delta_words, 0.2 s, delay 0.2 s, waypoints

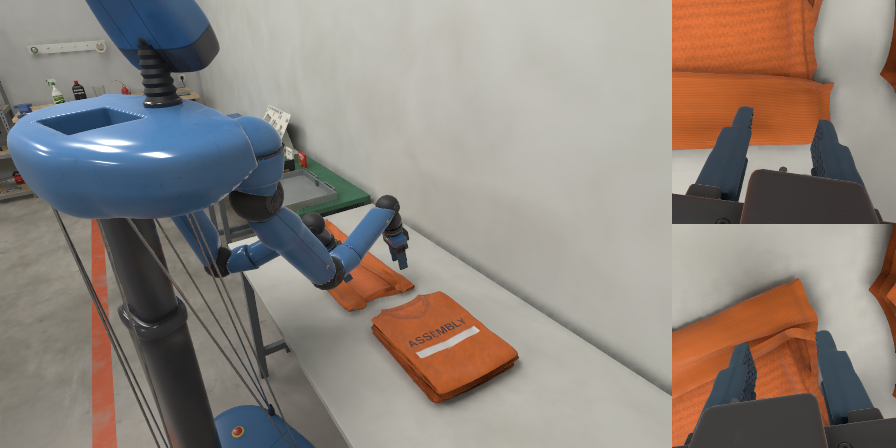R 180 786 1203, 20 98 7, 32 0 -95, 48. L -10 783 1140, 40 91 13, 31 0 -95, 47. Base. Camera 902, -2 46 89, 100 5 0

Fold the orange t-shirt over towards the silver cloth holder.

R left 1 away 1 tipaway 0 L away 1 tipaway 0 B488459531
